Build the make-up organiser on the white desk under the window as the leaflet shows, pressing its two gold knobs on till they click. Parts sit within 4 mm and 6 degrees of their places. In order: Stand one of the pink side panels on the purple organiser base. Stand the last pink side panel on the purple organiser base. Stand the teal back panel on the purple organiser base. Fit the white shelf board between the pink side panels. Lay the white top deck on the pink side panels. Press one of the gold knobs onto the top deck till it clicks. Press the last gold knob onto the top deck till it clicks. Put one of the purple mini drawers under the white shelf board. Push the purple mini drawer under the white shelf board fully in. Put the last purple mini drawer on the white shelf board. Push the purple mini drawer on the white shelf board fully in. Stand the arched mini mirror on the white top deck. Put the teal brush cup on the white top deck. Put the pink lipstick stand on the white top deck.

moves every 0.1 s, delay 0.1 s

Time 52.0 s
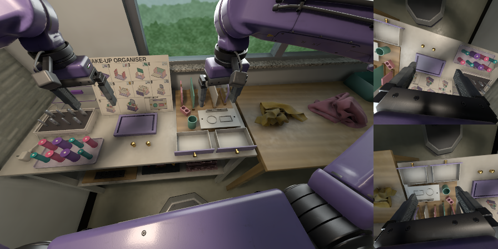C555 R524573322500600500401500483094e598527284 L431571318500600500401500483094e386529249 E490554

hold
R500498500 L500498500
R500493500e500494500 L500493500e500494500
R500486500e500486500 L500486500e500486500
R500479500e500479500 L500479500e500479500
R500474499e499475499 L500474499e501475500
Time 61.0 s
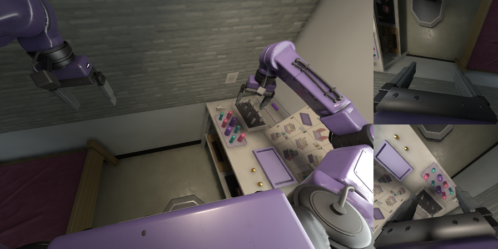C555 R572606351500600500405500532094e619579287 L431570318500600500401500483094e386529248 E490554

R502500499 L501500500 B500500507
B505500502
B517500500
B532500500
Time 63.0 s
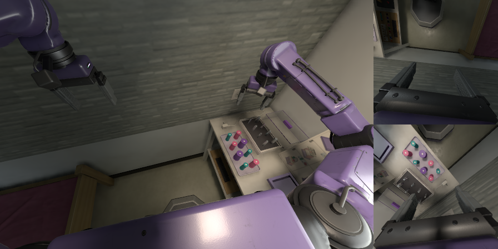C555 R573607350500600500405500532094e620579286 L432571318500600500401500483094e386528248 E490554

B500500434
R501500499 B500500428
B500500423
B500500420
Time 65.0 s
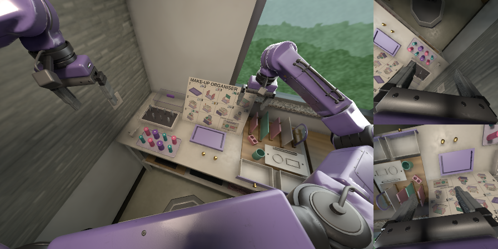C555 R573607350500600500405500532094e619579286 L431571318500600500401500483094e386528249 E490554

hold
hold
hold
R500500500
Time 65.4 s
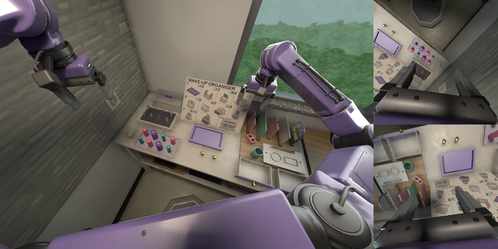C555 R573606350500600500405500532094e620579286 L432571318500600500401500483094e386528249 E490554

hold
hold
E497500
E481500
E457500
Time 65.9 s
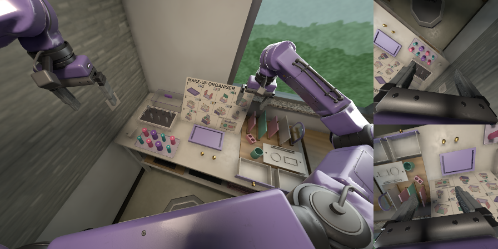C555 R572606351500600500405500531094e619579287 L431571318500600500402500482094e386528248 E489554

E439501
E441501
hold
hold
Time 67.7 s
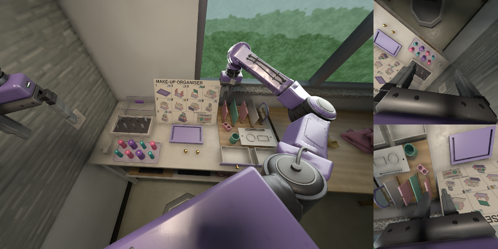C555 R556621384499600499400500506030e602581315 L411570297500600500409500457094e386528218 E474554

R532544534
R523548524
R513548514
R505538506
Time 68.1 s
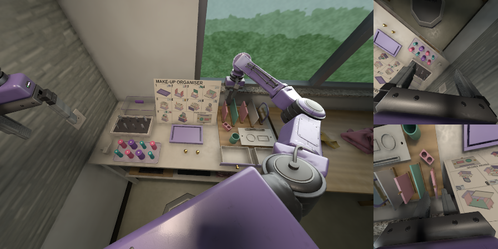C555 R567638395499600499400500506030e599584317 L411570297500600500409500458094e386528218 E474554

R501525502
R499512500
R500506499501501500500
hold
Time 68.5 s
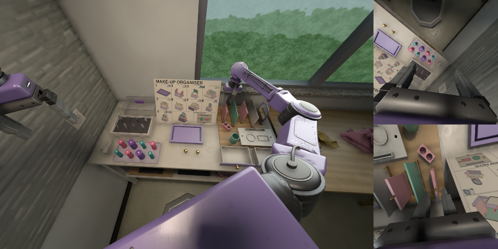C555 R567646396500600500400500506030e598587318 L411570297500600500409500457094e386528218 E474554

hold
hold
R500504500
R500508500e499506499
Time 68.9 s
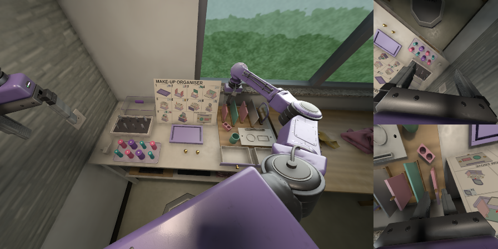C555 R567647395500600500400500507030e598587317 L411570297500600500409500457094e386528218 E474554

R500517500
R500523501
R501527501
R500526500
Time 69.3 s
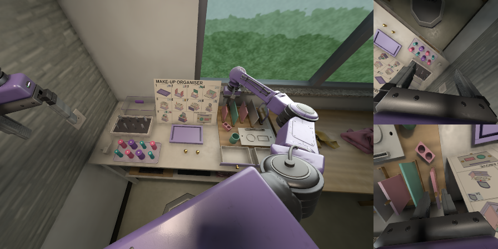C555 R568653396500600500400500507030e597590317 L411570297500600500409500458094e386528218 E474554

R500520500
R500514500
R500507500
hold
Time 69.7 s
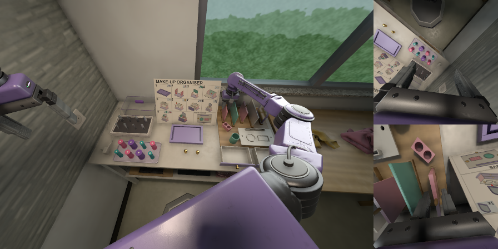C555 R568660396500600500400500507030e596592318 L411570297500600500409500458094e386528218 E474554

hold
R500499500500500499470
hold
R500500500500500500500
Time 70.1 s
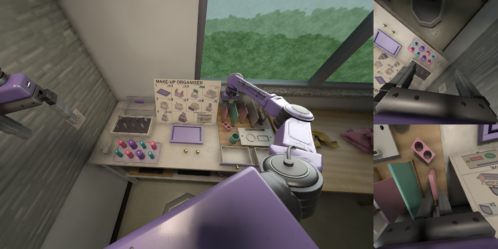C555 R568661396500600500400500507007e596592318 L411570297500600500409500457094e386528218 E474554

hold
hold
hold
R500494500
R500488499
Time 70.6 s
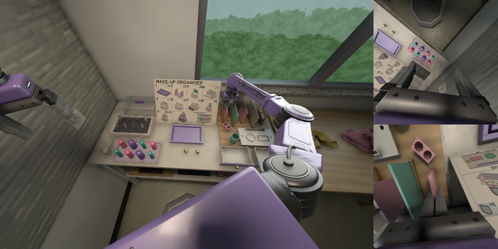C555 R568661396500600500400500507007e596592318 L411570297500600500409500458094e386528218 E474554

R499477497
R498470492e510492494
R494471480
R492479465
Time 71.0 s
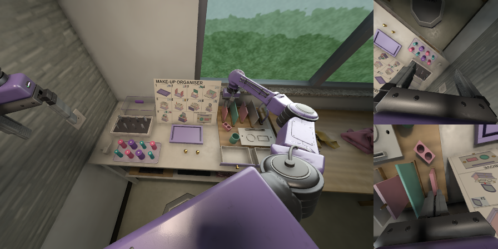C555 R567654395500600500400500507008e598589317 L411570297500600500409500457094e386528218 E474554

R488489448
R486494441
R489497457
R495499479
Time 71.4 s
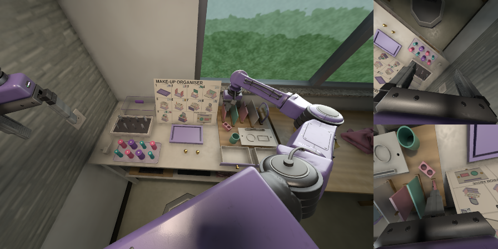C555 R563648379500600501400500507000e608583308 L411570297500600500409500457094e386528218 E474554

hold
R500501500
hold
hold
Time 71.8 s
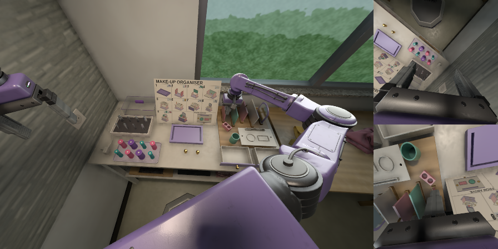C555 R562647374500600500400500507000e610581306 L411570297500600500409500457094e386528218 E474554

hold
R500498504500500500530
R501496511
R503493524
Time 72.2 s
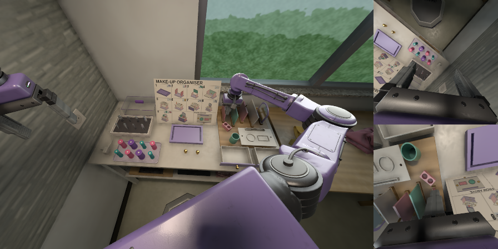C555 R562647374500600500400500507003e610581306 L411570297500600500409500457094e386528218 E474554

R505489534
R506487542
R506487544
R505495538
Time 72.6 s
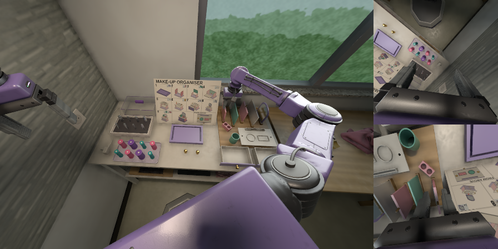C555 R564644385500600500400500507030e605584312 L411570297500600500409500458094e386528218 E474554

R504505528
R502511515
R501512506
R501508501
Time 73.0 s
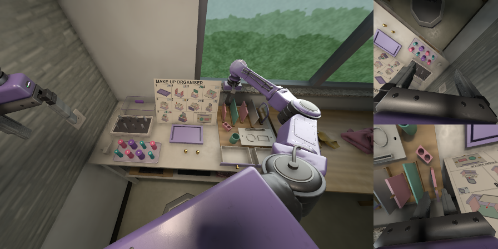C555 R565644396500600499400500507030e597586318 L411570297500600500409500458094e386528218 E474554

R500505500
hold
hold
hold
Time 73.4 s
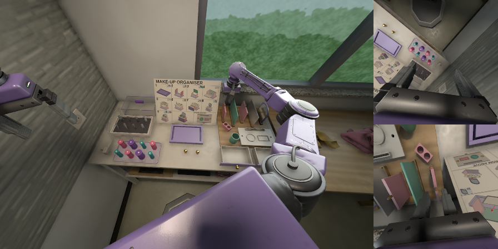C555 R565646397500600500400500507030e596587319 L411570297500600500409500457094e386528218 E474554

R501504500500500500507e500505498
R502509499
R503517498
R503523498
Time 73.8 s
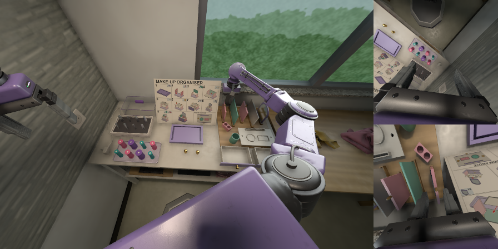C555 R566648396500600500400500507037e596588318 L411570297500600500409500458094e386528218 E474554

R504527498
R504526498
R504520498
R502514499
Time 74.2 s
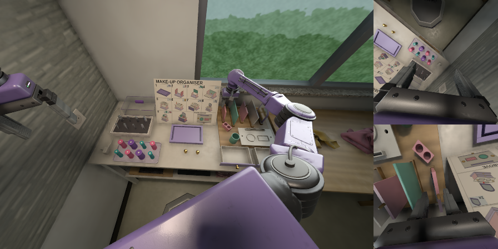C555 R567657396500600500400500507037e596590318 L411570297500600500409500458094e386528218 E474554

R501507500
hold
hold
R500500499500500500463
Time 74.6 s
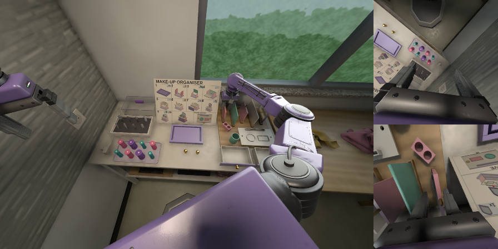C555 R568661396500600500400500507037e596591318 L411570297500600500409500457094e386528218 E474554

hold
hold
hold
hold
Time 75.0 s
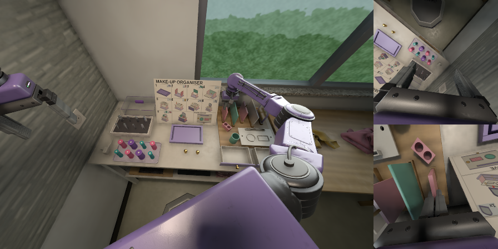C555 R568661395500600500400500507007e596591318 L411570297500600500409500457094e386528218 E474554

hold
R500494500
R500487500
R499477497
R498471492e510492494
R495473479e517490489
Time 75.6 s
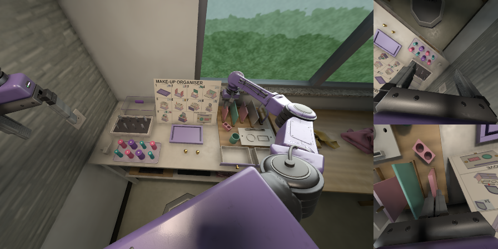C555 R568657395500600500400500507007e597590317 L411570297500600500409500457094e386528218 E474554

R492480465e525488480
R488488449
R484493439
R481497438
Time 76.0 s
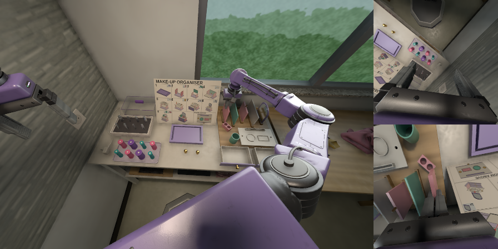C555 R565649384500600501400500507007e605585311 L411570297500600500409500457094e386528218 E474554

R476499444
R464500460
R451501475
R438501488
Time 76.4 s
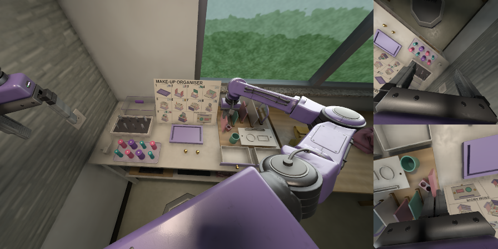C555 R556648365500600501400500507007e612580304 L411570297500600500409500457094e386528219 E474554

R430501493e467526532
R426500495e458528535
R425500496e454526533
R426500497e448521532
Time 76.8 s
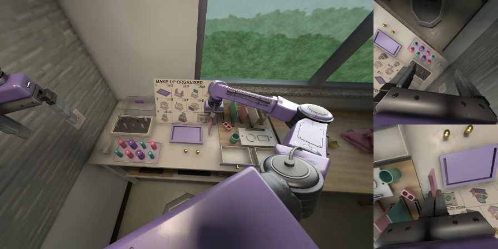C555 R532648361500600499400500507007e601588314 L411570297500600500409500457094e386528218 E474554

R426500496e444517529
R425500496e441513525
R426500496e439510521
R431500496e440506516
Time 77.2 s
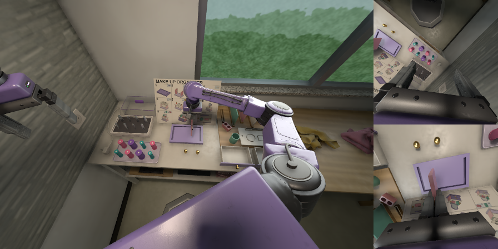C555 R505648360501600499400501507007e581595326 L411570297500600500409500457094e386528218 E474554

R439502496e446505510
R454508497e458507504
R469515498
R484518499
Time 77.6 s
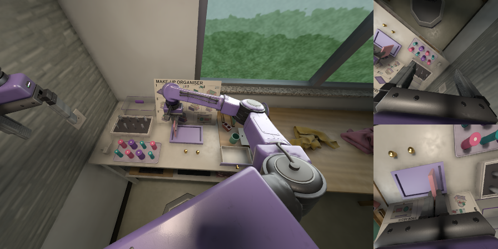C555 R482649359501600500400501507007e561597331 L411571297500600500409500458094e386528218 E474554

R494515500
R499510500
R501505501
hold
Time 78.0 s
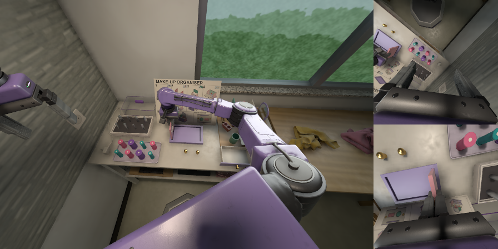C555 R478655359500600500400500507007e556599330 L411570297500600500409500458094e386528218 E474554

hold
R500500500
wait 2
R500501500
R501503500
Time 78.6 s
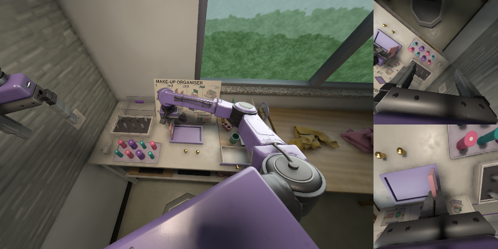C555 R478656359500600500400500507007e556600330 L411570297500600500409500457094e386528218 E474554

R501504501
R501505501
R500506500
R500506499
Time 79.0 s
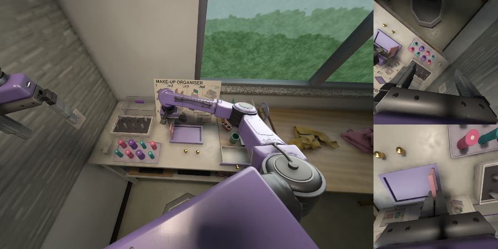C555 R478657359500600500400500507007e556600330 L411570297500600500409500458094e386528218 E474554

R500506500
R500505500
R500506500
R500506500e500506498
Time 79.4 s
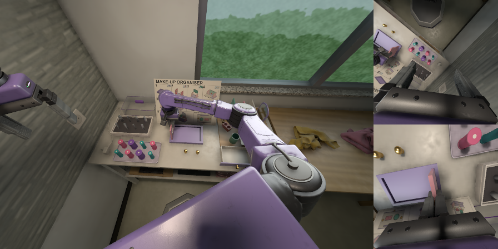C555 R478659359500600500400500507007e556601330 L411570297500600500409500457094e386528218 E474554

R500506500
R500505500
R500503500
hold
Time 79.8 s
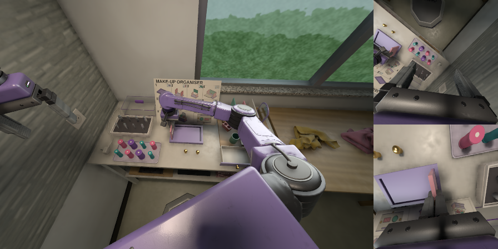C555 R478661359500600500400500507007e556602329 L411570297500600500409500457094e386528218 E474554

hold
R500502500
R500500500500500500523
hold
hold
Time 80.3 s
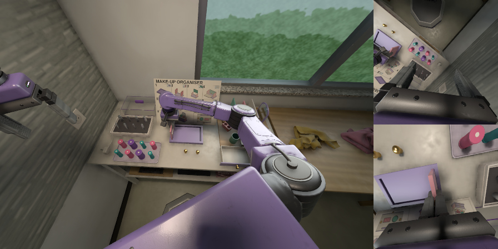C555 R478661359500600500400500507027e556602329 L411570297500600500409500458094e386528218 E474554

hold
hold
hold
R500494500
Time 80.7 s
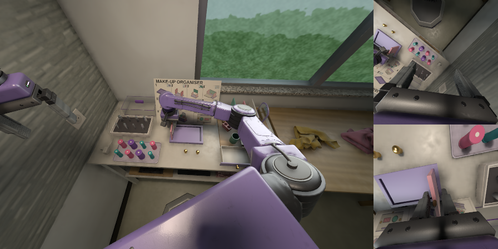C555 R478661359500600500400500507030e556602329 L411570297500600500409500457094e386528218 E474554

R500487500
R502475501
R507468502e507487504
R519471505e517489502
